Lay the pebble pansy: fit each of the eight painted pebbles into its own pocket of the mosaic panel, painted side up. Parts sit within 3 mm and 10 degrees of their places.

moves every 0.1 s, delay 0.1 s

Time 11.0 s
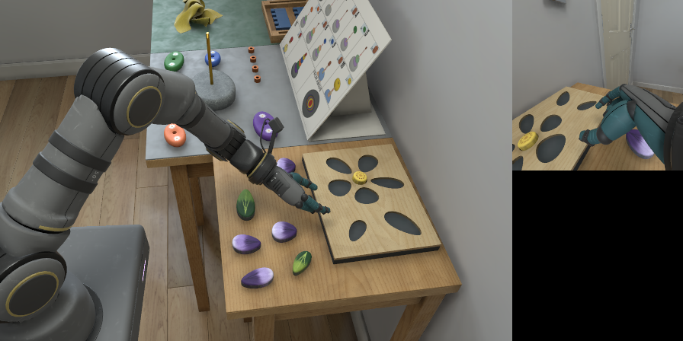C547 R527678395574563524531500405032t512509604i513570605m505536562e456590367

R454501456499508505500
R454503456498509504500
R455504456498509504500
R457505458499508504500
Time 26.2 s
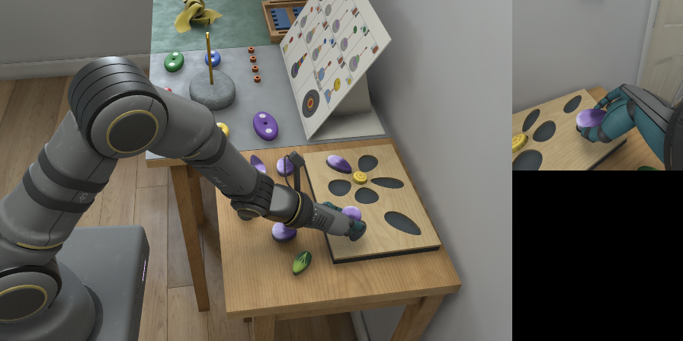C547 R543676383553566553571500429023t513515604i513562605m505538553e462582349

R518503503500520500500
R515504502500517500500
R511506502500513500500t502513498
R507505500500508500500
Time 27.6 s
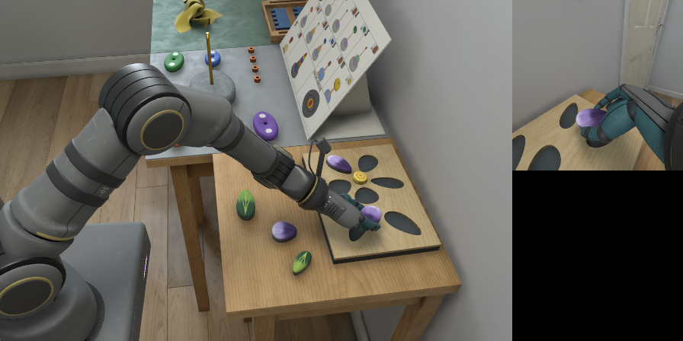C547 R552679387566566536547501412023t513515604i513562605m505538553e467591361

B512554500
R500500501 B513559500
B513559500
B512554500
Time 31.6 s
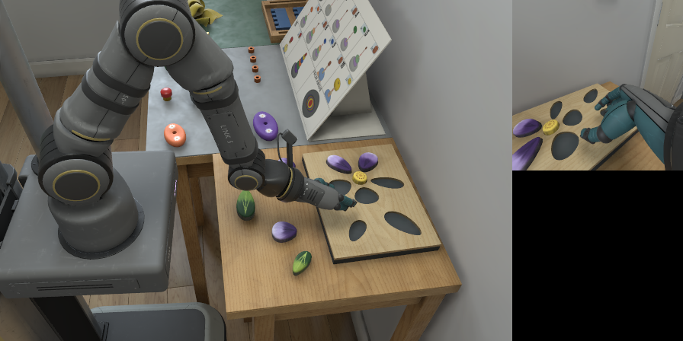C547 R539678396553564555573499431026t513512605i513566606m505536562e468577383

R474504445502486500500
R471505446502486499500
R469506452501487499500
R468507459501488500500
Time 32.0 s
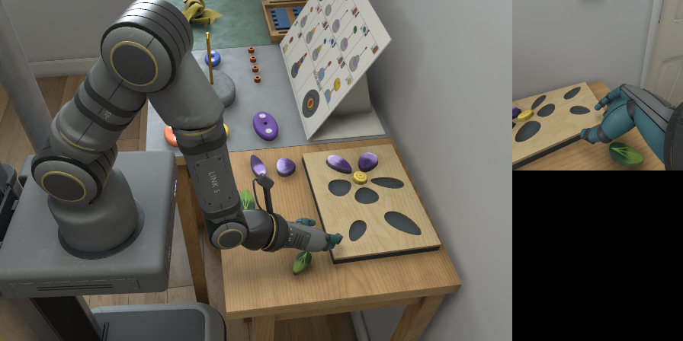C547 R531679378544563564582500443027t512512605i512566606m505537563e468577369

R472507468501490500500
R479508476501492500500
R488506485501495500500
R495503492
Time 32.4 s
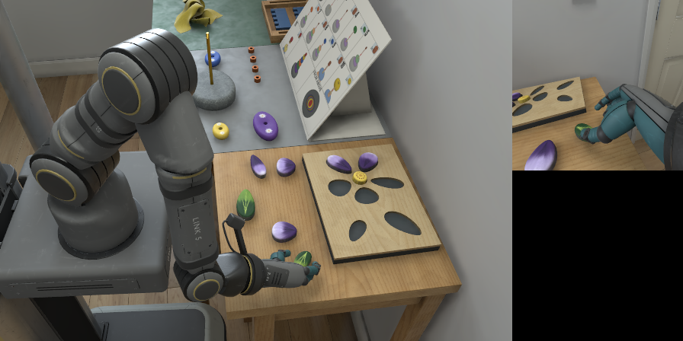C547 R518682363534562571590500456027t512512605i512566606m505537563e469580359

R499501498500499500500
R500500500
hold
R501500501
R504504506
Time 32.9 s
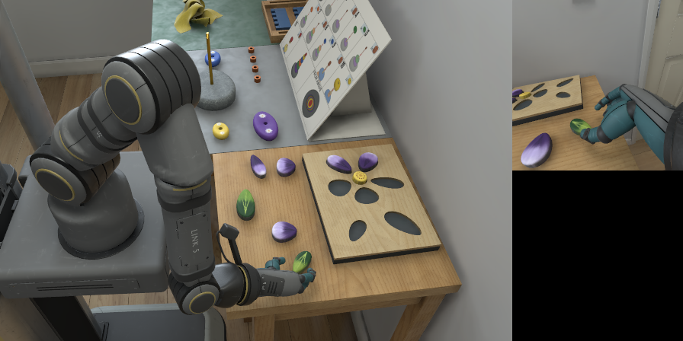C547 R516683361533562572591500459027t512512605i512566606m505537563e470581357

R506508512
R508511515
R507512514
R506513512
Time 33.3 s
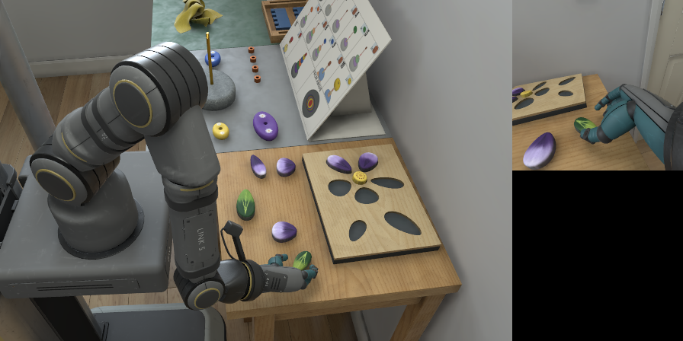C547 R518685364533562572591500459027t512512605i512566606m505537563e472583358

R504512509t500503500i500496500
R503511506500501500500t500505500i500494500
R502510503t500505500i500494500
Rt500505500i500494500
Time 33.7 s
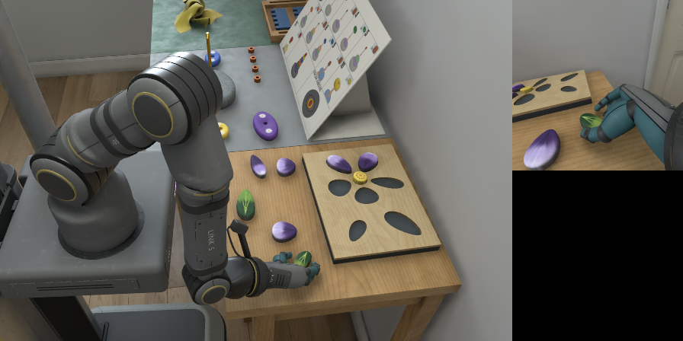C547 R520690368533561572591500459023t513514605i513563606m505537563e476587358

R500503500t500505500i500494500
Rt500505500i500494500
Rt500505500i500493500
Rt500503499i500495499
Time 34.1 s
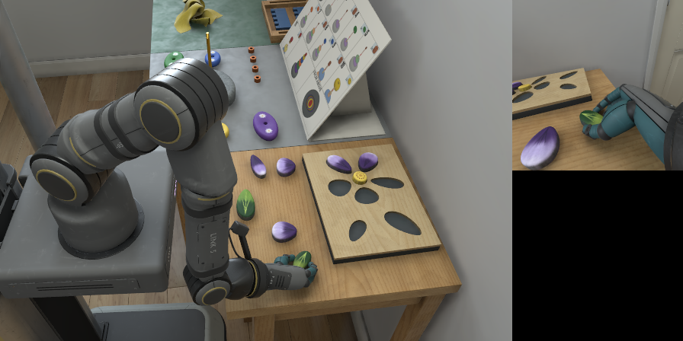C547 R520691368533561572591500458015t513519605i513557606m505537563e478588358

Rt500507498i501491497m500500498
Rt501512497i502487496m500500497
Rt501513497
Rt501514497i502487496m500500497
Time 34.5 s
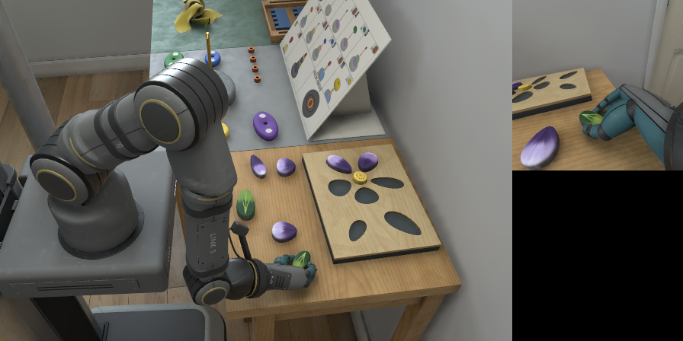C547 R520691368533562572591500458014t513520605i513555605m505537561e478588358

R502495501
R504486502m500500497
R512477506500499500500
R523470513
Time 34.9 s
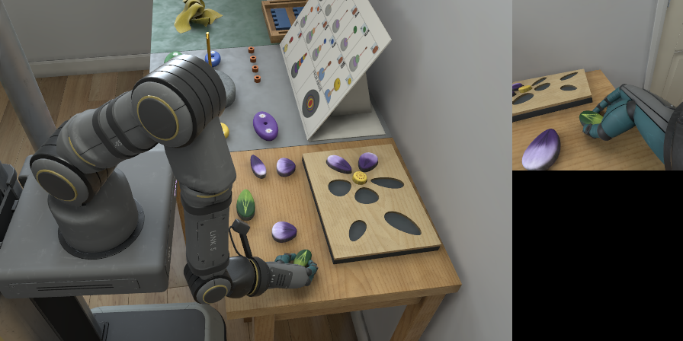C547 R521690369533562571591500458013t512520605i513555605m505537558e476586358

R536472521500498500500m500500497e486482522
R546479526500498500500
R549489528500498500500
R547497526500498500500m500501498
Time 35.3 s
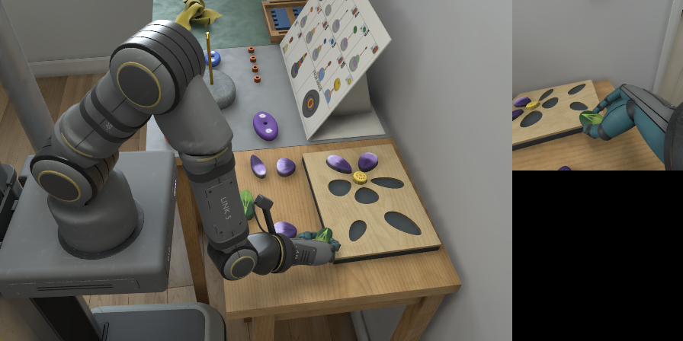C547 R532680375531562572592500460013t512520605i513555605m506537555e471580365

R538504521
R527510514500499500500
R515510508
R506506503
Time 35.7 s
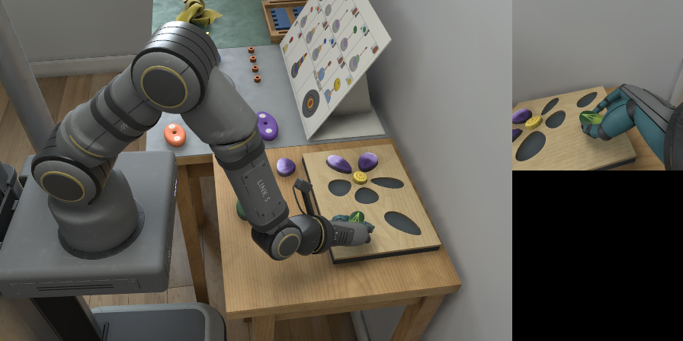C547 R547681384529562573593500462014t512520605i513555605m506538553e476584369

hold
hold
R500503499
R500506499500501499500
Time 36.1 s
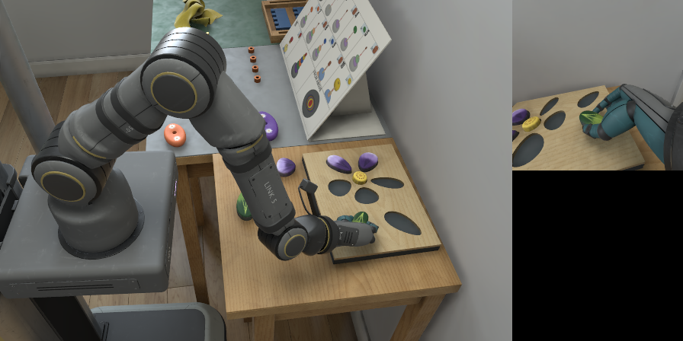C547 R549682385529562573593500462014t512520605i513555605m506538553e478585369

R500508499
R500508499
R500507499
R500505499t501510498i501490498
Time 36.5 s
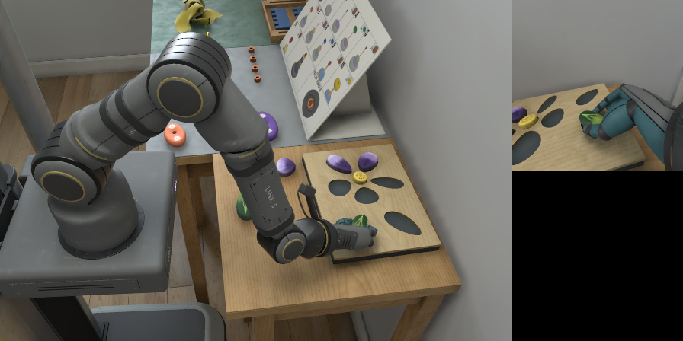C547 R549685385531561573592500462014t512520605i513555605m506538553e479587369

R500504500t500504499i500497499
R500503500t500499500i500501500
Rt500498500
Rt500498500i500501500
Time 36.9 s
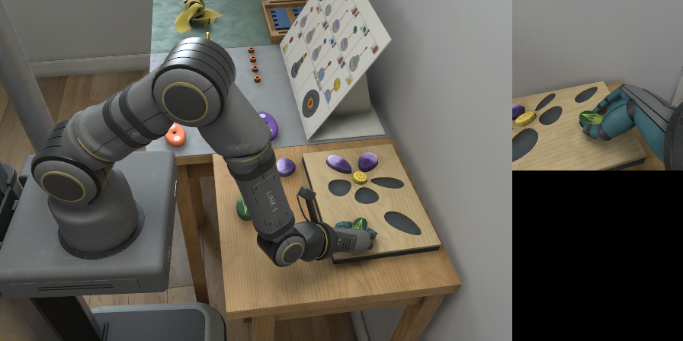C547 R549687385531561573592499461015t512519605i512556606m506538553e481588368

Rt500497500i500502500
Rt500494500i500507500m500500501
Rt499492500i500510499m500499505
Ri500509499m500498506
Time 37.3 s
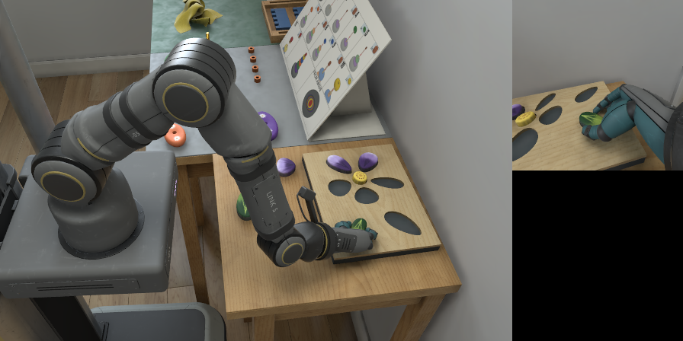C547 R549687385531561573592499461019t513516605i512559606m506538553e481589368

Rt499495500i500504500m500499506
Ri500499500m500500505
hold
R500501500t499499500
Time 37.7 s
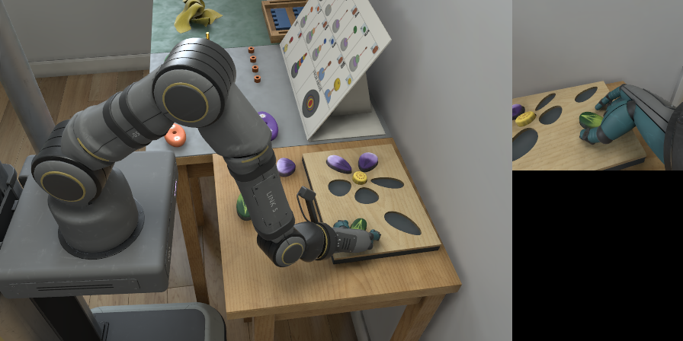C547 R549687385531561573592500461028t513511605i512566605m506536560e481588368

Rt499500499
hold
Rt499502500
R500500500t500503500i501498500
Rt500508500i501493500m500500499
R498496501500499500500t500513499i501489499m500500497
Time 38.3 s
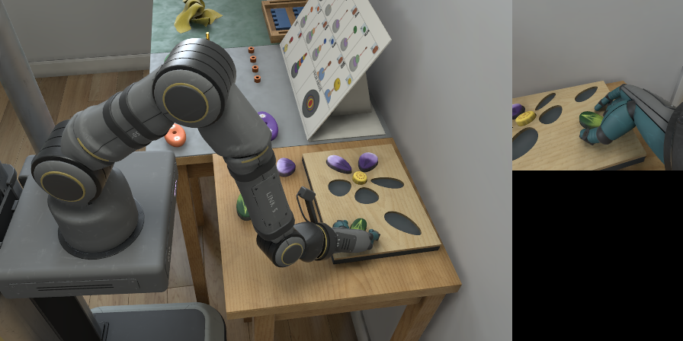C547 R549687385531561573592500462026t513512604i513564605m506537562e481589368

R494488501500497500500t500513498i501489498
R484481503499493500500t500507499i500495499
R471479505499488501500t500496501i500506501m500500501
R459483507498483501500t499485502i499516502m500500502
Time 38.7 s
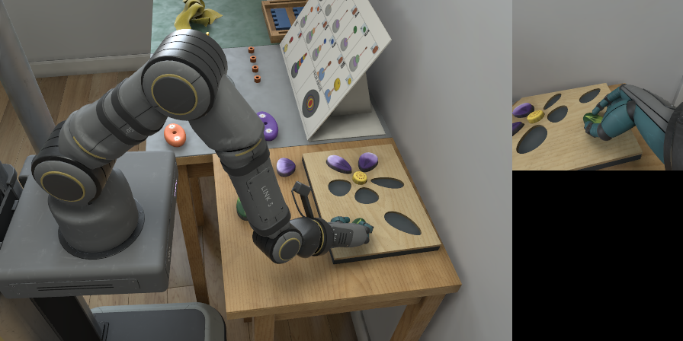C547 R545682386526562574594499467009t514524603i514553604m506536559e478585368

R452489508498480501500t499483501i499517501
R449494510498479501500m500500502
R449498510499478501500
R449500511499478501500t500498500i500502500e493494500
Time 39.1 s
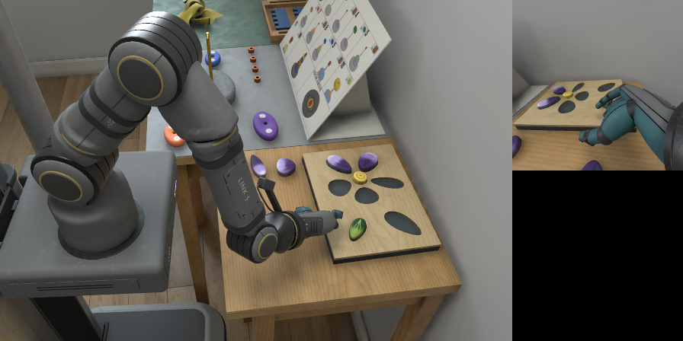C547 R526678389507564576600500491034t512507604i513571605m506536562e470579367

R449503510499478500500
R450505511498479500500
R454507509498480500500
R463508508499483500500
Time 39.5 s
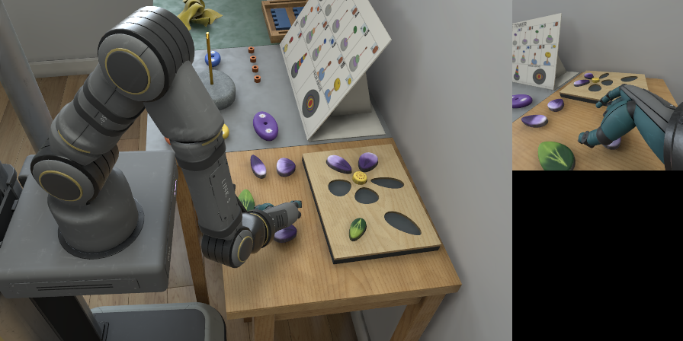C547 R507680393487566574598499517036t512506604i513572605m506536562e468577367

R473509506499487501500
R483507504500492501500
R491504501
hold
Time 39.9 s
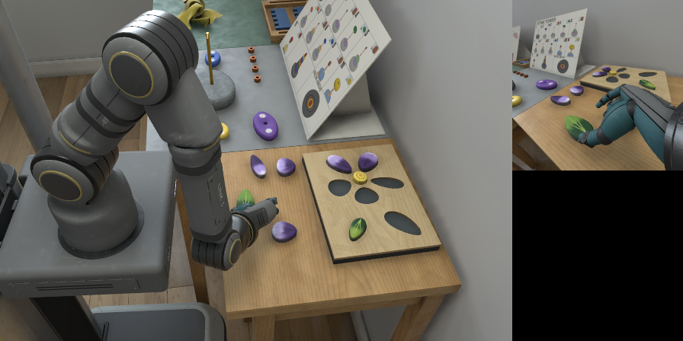C547 R497682395477567570595500531036t512506604i513572605m506536562e469578366

hold
hold
R499504506
R497508513
R495511516
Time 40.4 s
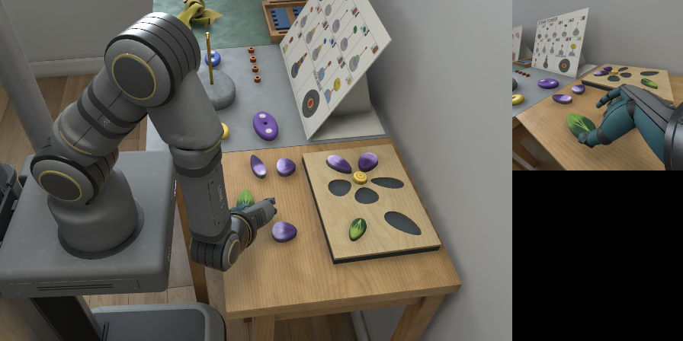C547 R496684396476567570595500532036t512506604i513572605m506536562e470578366

R495512515
R496512512
R497512509t500503500i500497500
R498511506t500505500i500495500
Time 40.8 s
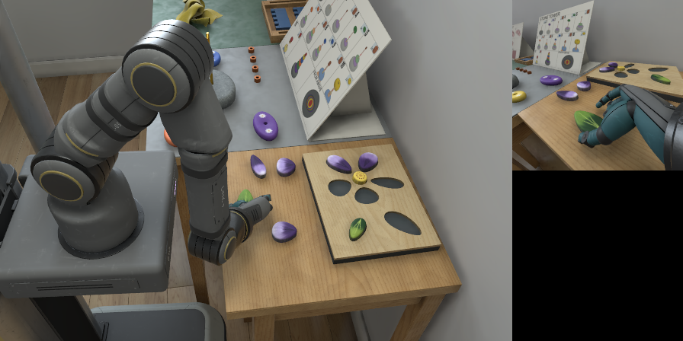C547 R494688402476567570595500532035t512506604i513572605m506536562e474581367

R499509503t500505500i500495500
R500506501t500505500i500495500
Rt500504500i500495500
Rt500504500i500495500
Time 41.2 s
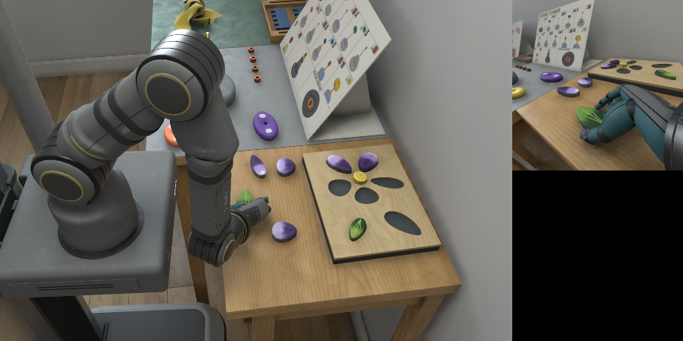C547 R494691403476567570595500532027t513512604i513566605m506536562e477585367

Rt500504500i500495500
Rt500499500i500497500
Rt500504499i500496499
Rt501509498i501491498m500500498
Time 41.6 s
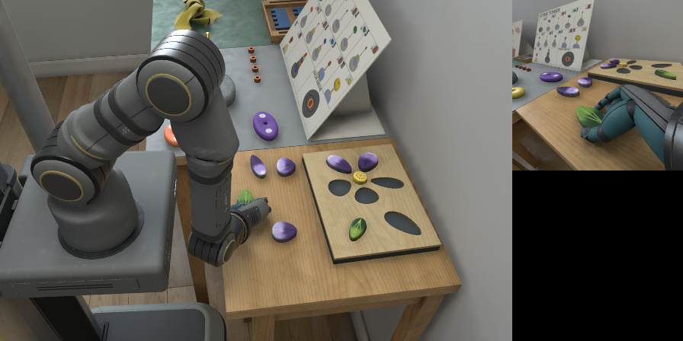C547 R494691403476567570595500532024t513513605i513563606m506536562e477585367

Rt501513498i501488498m500500497
hold
R504496498500501500500t501512498i502488497m500500497
R511490497500503500500
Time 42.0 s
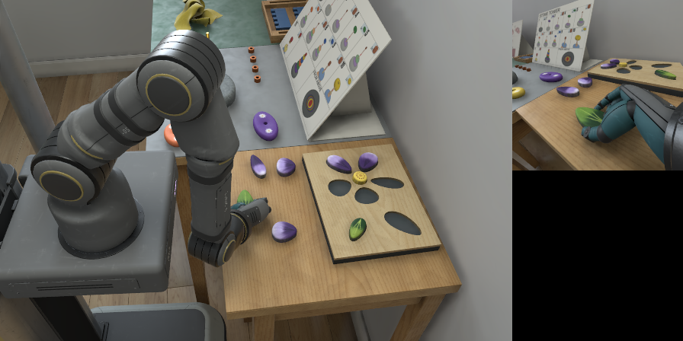C547 R494691403476567570595500532021t513515604i513561605m506536559e477585367

R520485494500508500500m500500497
R529483492500514500500t501513498i501488498
R536484491500518500500
R541487491500521500500m500500498
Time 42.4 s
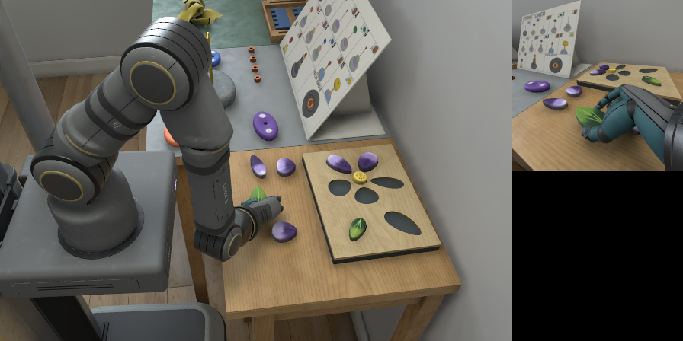C547 R502686401485567573598501520021t512515604i513561605m506537556e473581367

R541490492500522500500
R537491494500522500500
R532492497500522499500t501512498m500501498
R527493499500522499500
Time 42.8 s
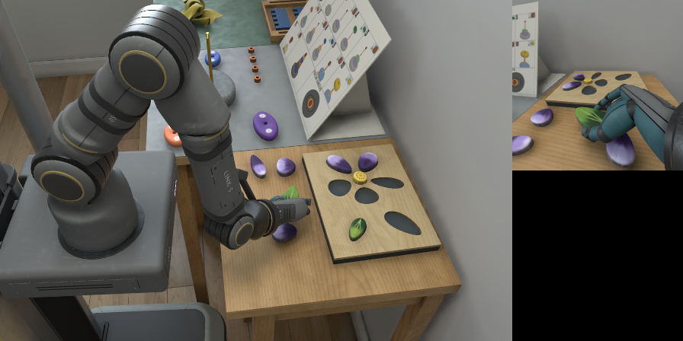C547 R516683399502567574600501496021t512516604i513561605m506537555e470578369

R524495500500523500500
R521496501499523500500
R518496501499523500500
R514497501499522500500
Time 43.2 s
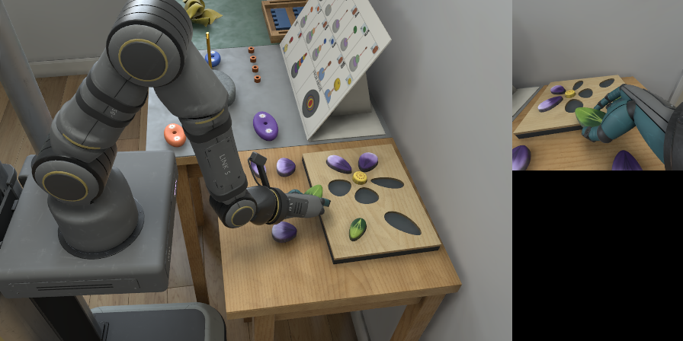C547 R527680398526567570593500464021t512516604i513561606m506538553e468576373

R512497500500522500500
R511497500500522500500
R511497499500522500500
R511498498499522500500
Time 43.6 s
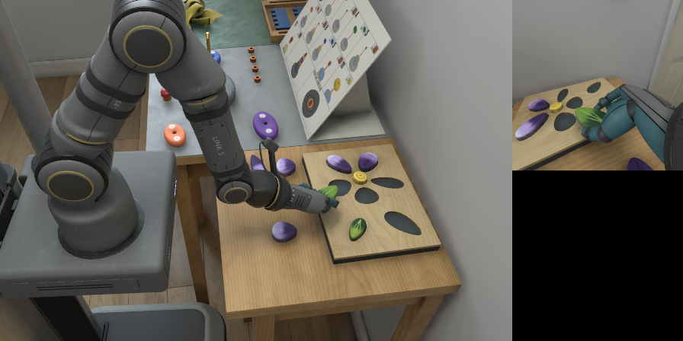C547 R533679398545567560580501440021t512516604i513561606m506538553e467576379

R512498496499522500500
R514499496499522500500
R515499495500523500500
R516499496500523500500
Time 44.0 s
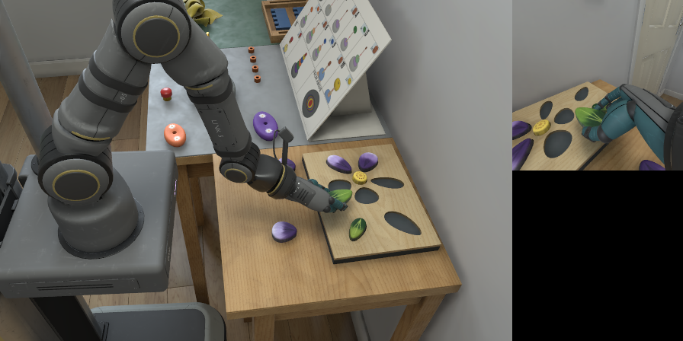C547 R538679396560567544559500420021t512516604i513561606m506538553e467576385

R517499496500522500500
R519499496499522500500t503512498
R521500496499522500500
R522500496500522500500
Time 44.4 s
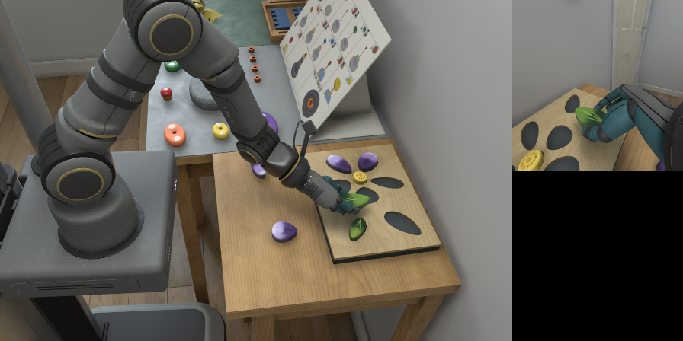C547 R545678394570567525534500406021t513516604i513561606m506538553e469579390

R523500497500522500500
R524500497500522500500
R525501497500522500500
R525502497500522500500
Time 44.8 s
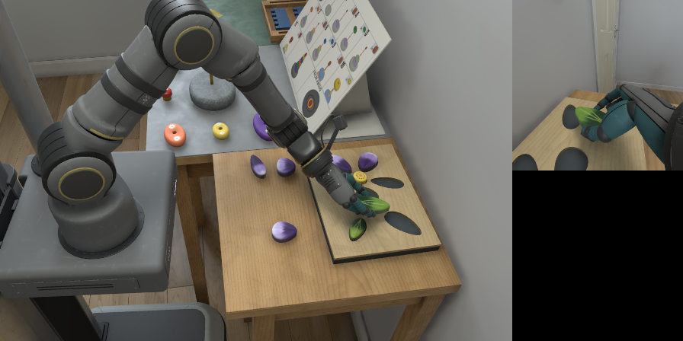C547 R554679393574567504506500400021t514515604i513561605m506538553e474585394

R525502497500522500500
R525502497500522500500
R525503498500521500500
R523504498500519499500t500512498
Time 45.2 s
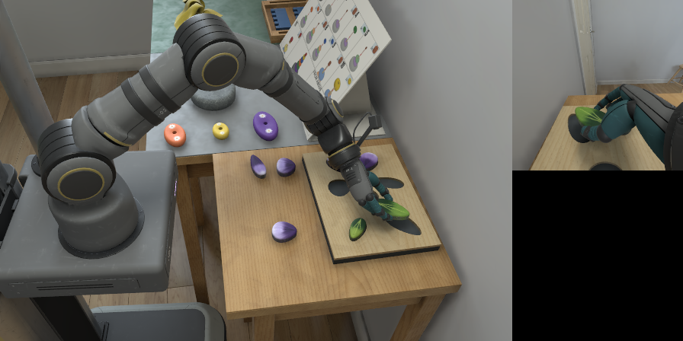C547 R564680391572567483477500403021t514515604i513561605m506538553e482596397

R519505498500516499500
R515505498500512499500
R509505498501507499500
R505502499501503499500
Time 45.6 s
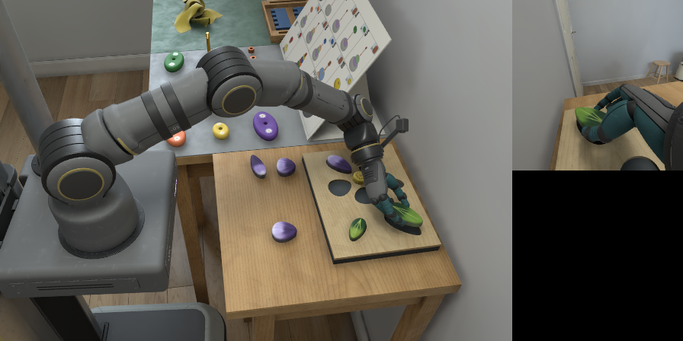C547 R570682390567567469458499409021t513515604i513561606m506538553e488611399

R501500499
R500499499500500500500
hold
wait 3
R500502500500503500500
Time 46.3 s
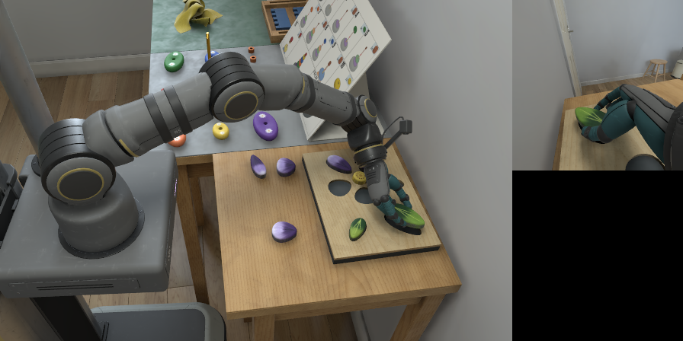C547 R571682390567567468457500410021t513515604i513561606m506538553e489613399

R500504500500506500500
R500507500
R500507499500503500500
R500507499
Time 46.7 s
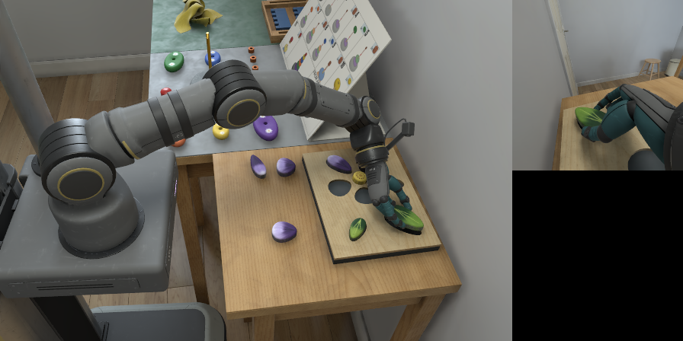C547 R571684390565567465452500412021t513515604i513561606m506538553e490617400

R500505499t501509499i501491498
R500504500t500503500i500497500
R500502500t500499500i500501500
Rt500499500i500501500
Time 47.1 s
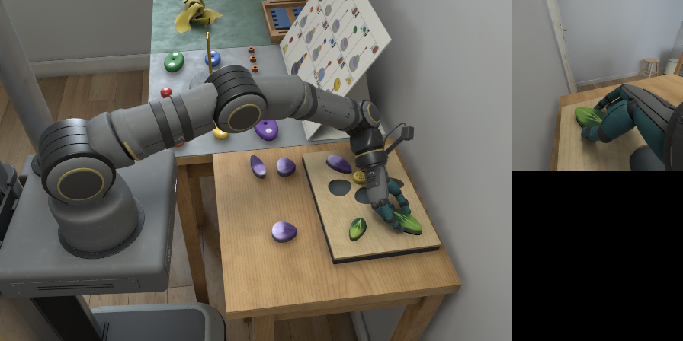C547 R571686390565567464451500413022t513515604i513561606m506538553e490620400

R500500499t500498500i500502500
Rt500498500i500502500
Rt500495500i500507500m500500501
Rt500494500m500499505
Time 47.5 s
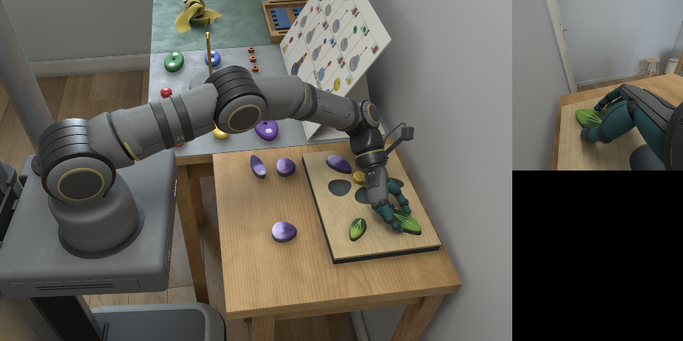C547 R571687390565567464451500413026t513513604i513564606m506538553e490620400

Rm500500505
Rm500500505
R497496499m500500505
R493489499
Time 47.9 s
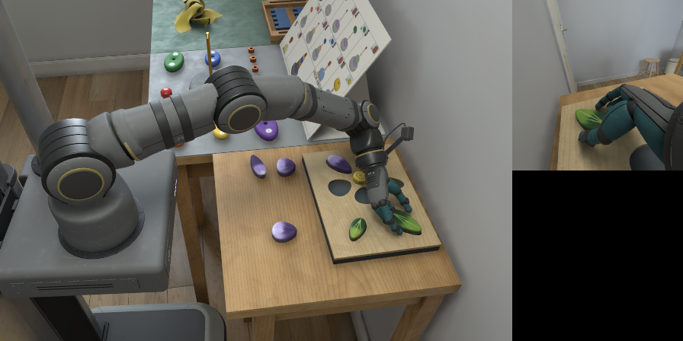C547 R571687390565567464451500413033t513508604i513570606m506537559e490620400

R483482499499498499500t500495500i500505500
R468481499499497498500t500497500
R454484499499496498500e478447501
R445488499499496498500t500499500
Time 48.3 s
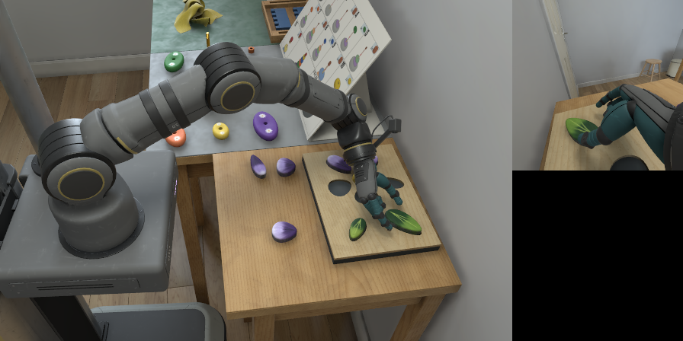C547 R563681390567565465454500411038t513504604i513574606m506537562e488609399

R441493498499495498500
R440497498499495498500m500500501
R440500498499495498500
R440501499498496498500
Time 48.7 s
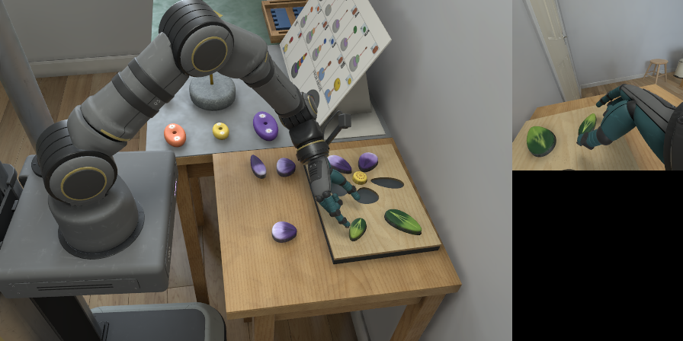C547 R541678390572563470461500408040t513503604i513574606m506537562e478592400

R440503499498496498500
R440505499499496497500
R444507498499496497500
R449507499499496498500
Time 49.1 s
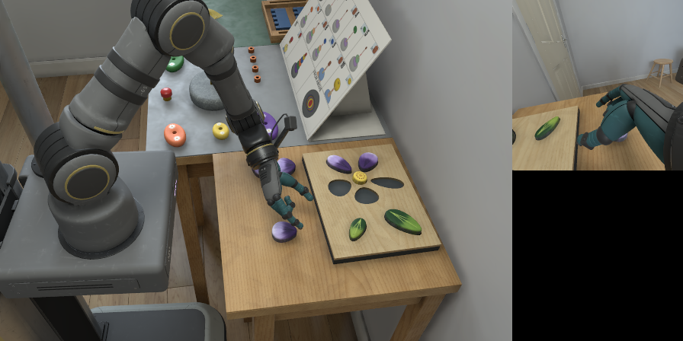C547 R519680390576559473466501406040t513503604i513574606m506537563e469584401

R459508499499497499500
R470509499499497499500
R482507499
R492504499
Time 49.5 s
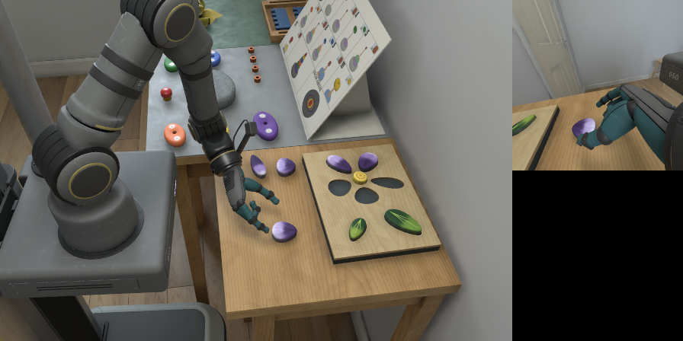C547 R504682390579557476471500404040t513503604i513574606m506537563e466583405

hold
hold
hold
R507503498
R514507496
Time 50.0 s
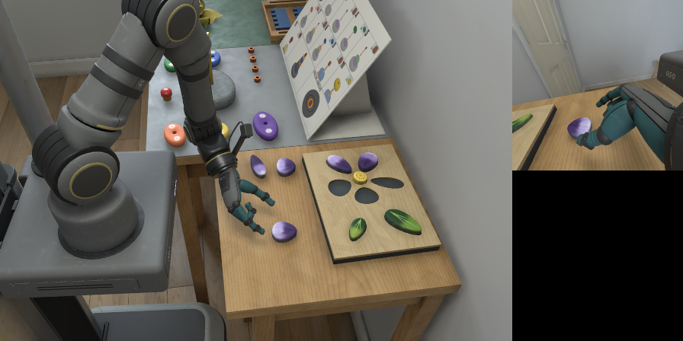C547 R503683390578557476471500404040t513503604i513574606m506537563e466584406

R517511494
R516512493500499500500
R513512495
R510512496t500502500i500499500
